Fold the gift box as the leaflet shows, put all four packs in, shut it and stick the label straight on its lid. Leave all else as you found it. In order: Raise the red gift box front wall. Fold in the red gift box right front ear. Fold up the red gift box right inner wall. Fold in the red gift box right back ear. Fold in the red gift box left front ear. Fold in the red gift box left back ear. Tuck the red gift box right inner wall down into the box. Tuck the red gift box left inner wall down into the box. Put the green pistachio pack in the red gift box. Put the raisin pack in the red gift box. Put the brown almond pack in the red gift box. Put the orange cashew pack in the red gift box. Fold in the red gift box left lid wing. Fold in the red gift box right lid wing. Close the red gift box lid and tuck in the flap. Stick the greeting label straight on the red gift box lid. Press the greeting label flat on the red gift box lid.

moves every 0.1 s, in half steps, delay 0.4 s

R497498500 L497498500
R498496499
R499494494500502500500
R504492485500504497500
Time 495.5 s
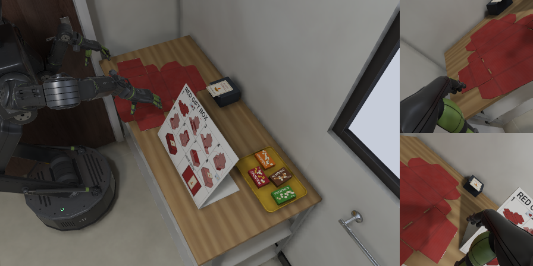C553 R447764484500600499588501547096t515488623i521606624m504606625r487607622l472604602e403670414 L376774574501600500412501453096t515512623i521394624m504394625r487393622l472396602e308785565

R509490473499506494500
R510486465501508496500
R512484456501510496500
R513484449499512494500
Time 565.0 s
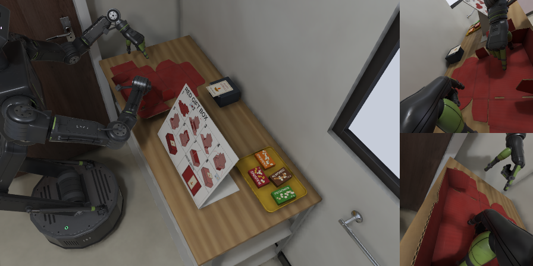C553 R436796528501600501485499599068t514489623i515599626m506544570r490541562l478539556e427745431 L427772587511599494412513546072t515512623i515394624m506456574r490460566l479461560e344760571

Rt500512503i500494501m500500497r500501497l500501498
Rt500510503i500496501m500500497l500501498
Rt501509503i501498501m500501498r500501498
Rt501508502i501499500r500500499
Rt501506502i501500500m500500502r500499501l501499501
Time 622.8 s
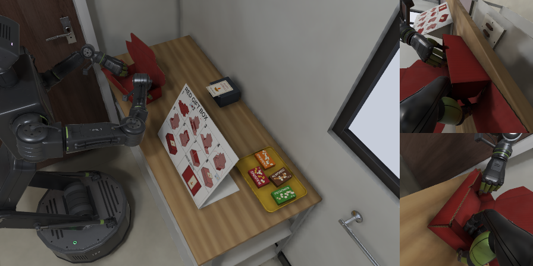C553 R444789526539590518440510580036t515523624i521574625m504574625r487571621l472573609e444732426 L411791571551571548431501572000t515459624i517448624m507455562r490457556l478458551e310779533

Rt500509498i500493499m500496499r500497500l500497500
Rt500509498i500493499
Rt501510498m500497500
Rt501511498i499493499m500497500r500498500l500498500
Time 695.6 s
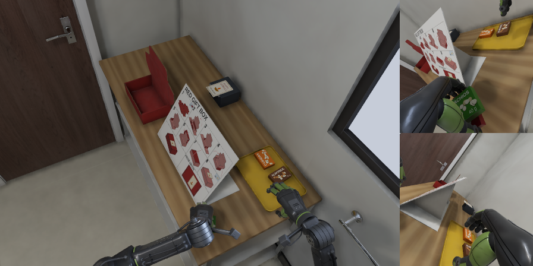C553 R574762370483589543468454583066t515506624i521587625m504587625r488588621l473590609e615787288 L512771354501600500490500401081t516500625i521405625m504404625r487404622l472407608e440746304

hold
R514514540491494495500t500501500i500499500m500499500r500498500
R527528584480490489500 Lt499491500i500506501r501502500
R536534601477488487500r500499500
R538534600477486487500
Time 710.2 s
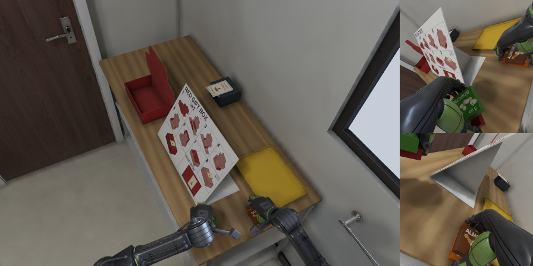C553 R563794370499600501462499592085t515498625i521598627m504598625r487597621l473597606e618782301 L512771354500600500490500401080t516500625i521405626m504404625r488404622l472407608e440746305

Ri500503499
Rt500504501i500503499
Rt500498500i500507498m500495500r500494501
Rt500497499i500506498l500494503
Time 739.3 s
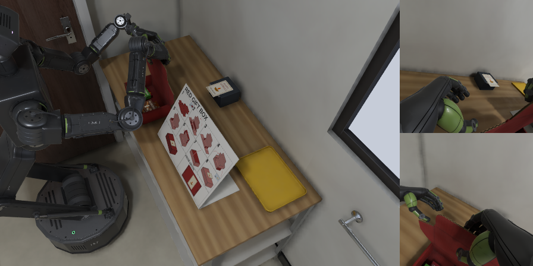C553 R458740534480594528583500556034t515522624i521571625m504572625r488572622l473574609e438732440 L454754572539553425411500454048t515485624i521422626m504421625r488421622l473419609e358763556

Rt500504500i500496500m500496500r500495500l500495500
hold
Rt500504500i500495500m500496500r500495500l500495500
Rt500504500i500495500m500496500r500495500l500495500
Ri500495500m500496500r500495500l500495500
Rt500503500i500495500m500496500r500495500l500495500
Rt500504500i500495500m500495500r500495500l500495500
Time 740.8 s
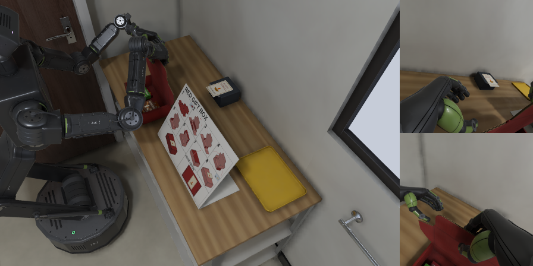C553 R458740533480594528583500556007t515534624i521556626m504557625r488555622l473558609e439732440 L454754572539553425411500454048t515485624i521422626m504421625r488421622l473419609e358763556

Rt501516494i499490496m500498498
Rt503525488i498484493m500495496
Rt503527487i498483492r501495498
Ri500482492m501494498
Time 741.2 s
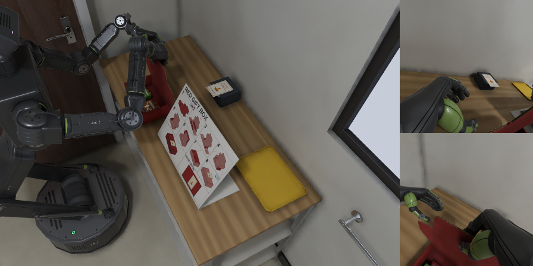C553 R458740533480594528583500556001t515537625i521553626m504552625r488551622l473553610e439732440 L454754572539553425411500454048t515485624i521422626m504421625r488421622l473419609e358763556

Rr501494497 L492496491
R498498496 L481496485
R498502496t502526488m500495497 L472496480
R498504496 L471496479
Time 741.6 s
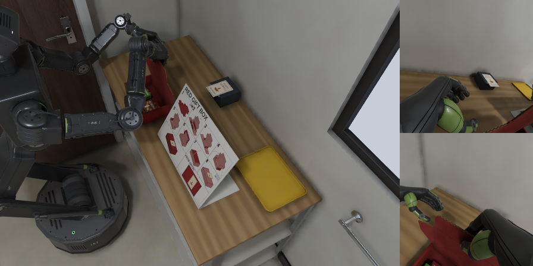C553 R458740534480594528583500556000t516539623i523552626m504551624r488549622l473549610e439732440 L454754572539553425411500454048t515485624i521422626m504421625r488421622l473419609e358763556

R500506497 L472498477
L476498476
L479498472t500503500
L481498469500502500500t500504500
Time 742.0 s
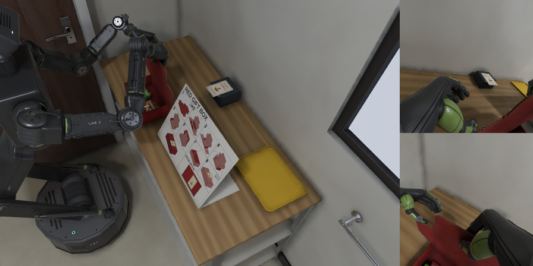C553 R458740533481594528583500556000t516539623i517552625m504550624r487548622l473549610e439732440 L449754569539553425411500454047t515483624i521422626m504421625r488421622l473419609e354767555

L486498466t500506500
Rt501526488i502482492r501496498 L492498462t500508501
L496500461t501509501
L500498462t501509501
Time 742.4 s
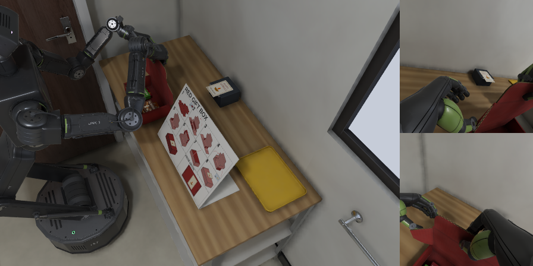C553 R458740534481594529582500557000t516539623i517551625m504550624r487548622l473549610e438732440 L444754564539553425411500454044t515480624i521422626m504421625r488421622l473419609e350770553

R498504499t500526488i498484493m500496498 L505498463t502507500
L509498463
L510498472
Rt498527488i493486494 Lt503500500
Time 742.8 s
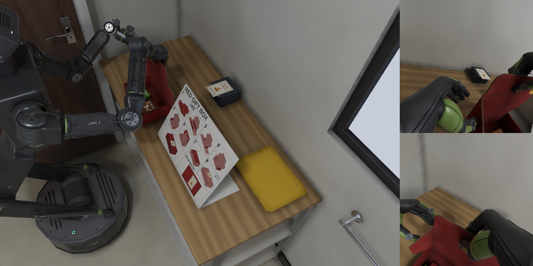C553 R458740533481594529583500556000t517539624i522551626m504550624r488548622l473549610e439732440 L443754557539553425411500454048t514484624i521422626m504421625r488421622l473419609e348773549

Lt503498500
hold
Rt498525488i498482491r501494497 Lt502497500
L501498496t501494500i500505500m500505500r500505500l500505500
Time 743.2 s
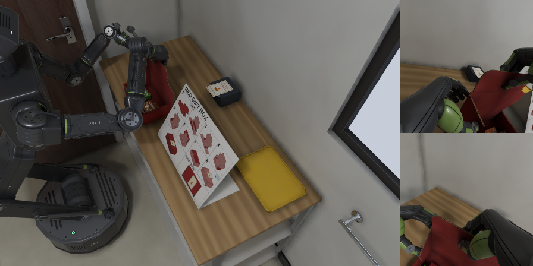C553 R459740533481594528583500556000t519538624i527551626m504550624r488548622l473549610e438732440 L444754551539553425411500455053t514490624i521422626m504421625r488421622l473419609e349774547

L502498488t500494500
L504498483t500494500i500505500m500505500r500505500
L507498482t500495500i500506500m500505500r500505500l500505500
L508498483t500495500i500506500m500505500r500505500
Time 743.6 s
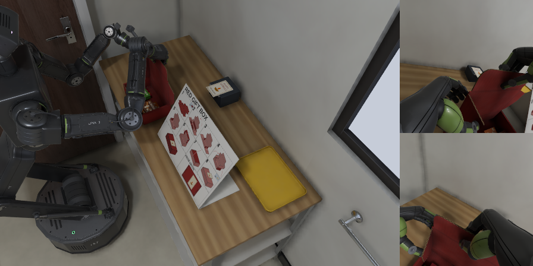C553 R458740534481594529583500556000t516540623i519552626m504551624r487549622l473549610e438732440 L444754551539553425411500455052t515489624i521422626m504421625r488421622l473419609e349774547

L508498483t501501500i500506500m500505500r500505500l500505500
Ri501481492r502493497 L508498483i500506500m500505500r500505500l500505500
L510496485i500501500m500505500r500505500l500505500
L510496488t501498500i500502499m499500500r500506500l500507500e502496504
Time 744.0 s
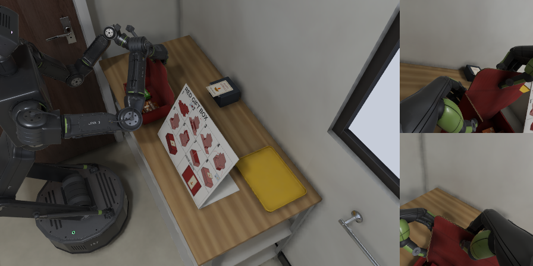C553 R458740534481594529582500557000t515540623i518552625m504551624r487549622l473549610e438732440 L445754549539553424411500455039t514483624i521429626m504428625r488428622l473426609e350775546

Rt499525488i498483492 L512498489t502485498i500507498m500501499e498494512
L510498490t503474495i499513496m500504498r500503499e500494510
L511498493t503469491i499515495m500507497r500504499e505496504
L509498495t502479494i499513496
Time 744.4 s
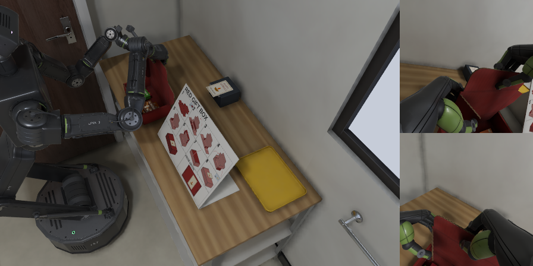C553 R458740533481594529583500556000t516540624i522552626m504551624r488549622l473549610e438732440 L447754546539553425411500455036t514485624i521433626m504434626r488434622l473432609e351774545

L509498495t501488496i500516495m500507499l500504500
L509496495t500492498i500515495r500502500l500505500
Lt500489497i500515495m501505500l500506500
Lt501485495i499515495m500506499r500502500l500505500
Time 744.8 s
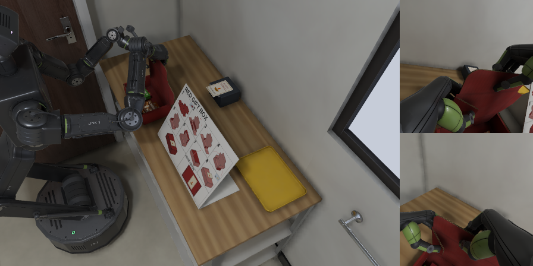C553 R458740533481594529583500556000t516539624i522552626m504551624r488548622l473549610e438732440 L450754545539553425411500455006t516461620i520442623m504439623r488439621l473437609e351774547

Lt501483494i499516494l500504500
Lt501482494m500505499r500502499l500503500
Rt498518492i498488495m501497498r501496498 Lt501487496i499512496m501504499r500501500
Rt499505499i499497499m500499500r500499499 L498498490500498500500t500496499i499503499m500501500r500499500l500499500
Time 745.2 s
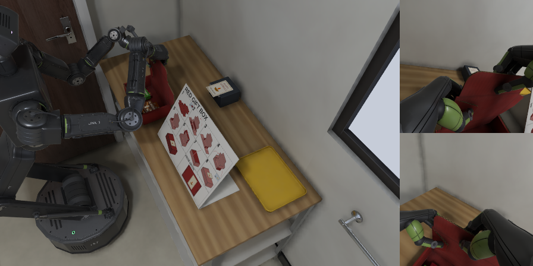C553 R459740533481594528583500556000t516539624i522552626m504551624r488548622l473549610e439732440 L451754545539553425411500454004t515464621i521445624m504444623r488442621l473442609e352773547

Rt500499500i500501500m500501500r500501500l500501500 L492500488500496500500t500501500i499498500m500498500r500497501l500497500
R494502498500498500500t500497500i500505500m499504500r500504500l500504500 L489500488t500503499i500496499m500496499r500495500l500496500
R495498496t500496499i501507500m500507500r501503499l500506500 L488500493t500506500i500494500m500493500r500493500l500494500
R498494496t500483499i500521499m500513500r500518500l499523500 L487498500t500521502i500483500m500479501r500485500l500478500
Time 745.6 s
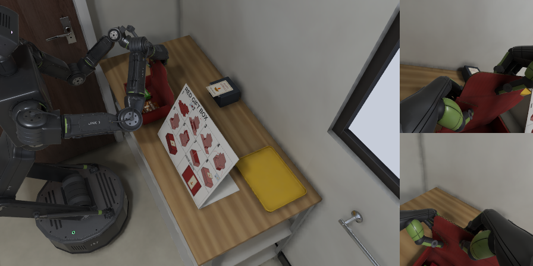C553 R459740533481594528583500556000t516539624i522552626m504551624r488548622l473549610e439732440 L451754545539553425411500454004t515464622i521446625m504445624r488443621l473446609e352773547

R498492496500498500500t500475500i499524500m500523501r500528500l499525501 L486498504t500524502i500482500m500479500r500487501l500479500
R497492495t499483500i499518499r499524500l500519500 L487498507t500523501i500483500m500486500r500489501l500487500
R500490487t499493501i499507500m500513501l501510499 L488498508t501516499i500493500m500497500r500493500l500494499
R515488463503498500500l501506499 L491498508m500501501
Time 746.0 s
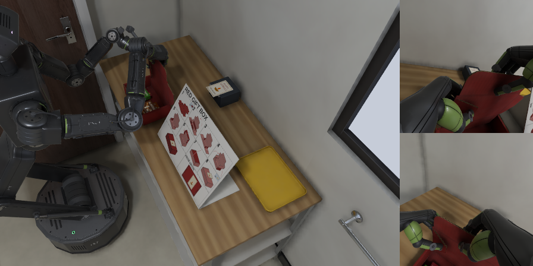C553 R458741533481594528582500557008t516534624i523557626m504556624r488552621l473554610e439732440 L449754544540553425412500453016t515469622i521438625m504438624r488437621l473439610e350774546

R532484438504500501500t500501500l500504499 L491498508t501503500
R541484427503500503500t500501500 L491498508t500493501i500501500
R538482428502500504500 L491498511t500490501
R538478428505500504500 L493498515t500489501
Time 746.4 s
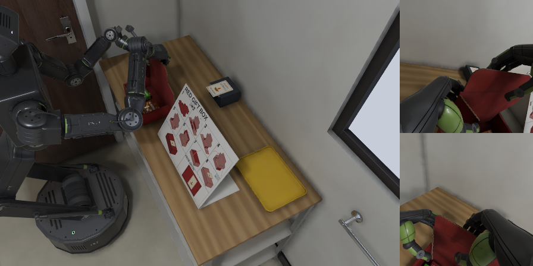C553 R458739531480594528582500558049t515514624i522578625m504577625r488578621l473578610e440732437 L446754547540553425412500453060t515496623i521421625m504421625r488422622l473420609e348775547

R538472428506500505500 L491494518502500501500t500492500
R539470426508500506500 L487478528509502505500t500495500
R537470432508500506500e507492447 L488458534519506508500t500499500
R520482459505498504500 L498430519534510515500
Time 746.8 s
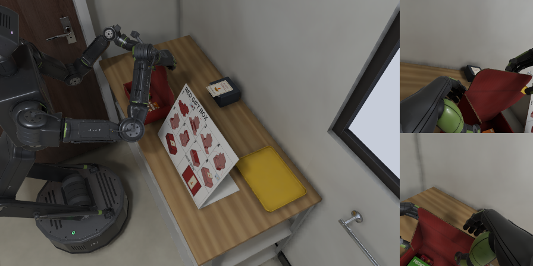C553 R466735516479593531582500558048t515515624i521578625m504578625r487579621l472581609e442734425 L445754549540553425412500453055t515491624i521421625m504422625r488421621l473419609e347774549

R506492487 L514412496545512521500t500499500
R498498499500500500500 L529416470546512522500
L540434445542510521500
L548462418539506516500
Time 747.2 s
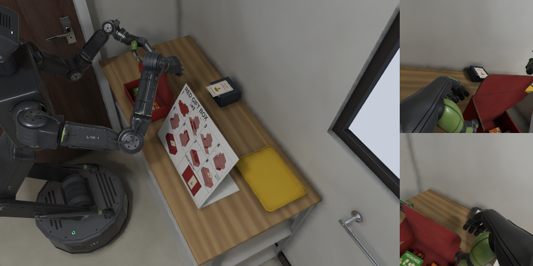C553 R474730502475590536582500557048t515515625i521578625m504578625r487579621l472581609e444732414 L443749555535562430410501455049t515486624i521421625m504422625r488421621l473419609e351766558

L551486405533502514500
L544498410521500509500
L539498423510500503500e541476471
L535500431507500501500e530470485
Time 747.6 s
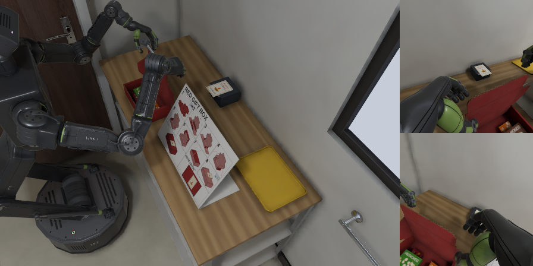C553 R475729501475590536581500558048t515515625i521578625m504578625r487579621l472581609e444732414 L449734548519586453407500463048t516485624i521421625m504422625r488421621l473419609e368748562

L532500438504500501500e523464493
L517498463503500500500e514478496
hold
L497498500
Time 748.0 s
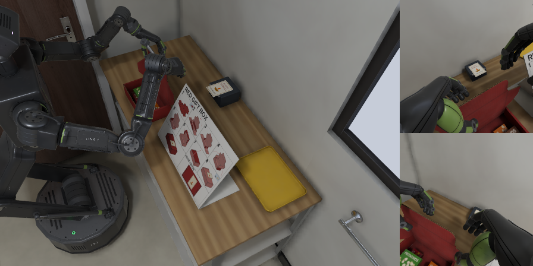C553 R475730501475590536581500558048t515515625i521578625m504578625r487579621l472581609e444732414 L459734530513593467407500463048t516485624i521421625m504422625r488421621l473419609e378741556

hold
hold
hold
R497498500 L496498502
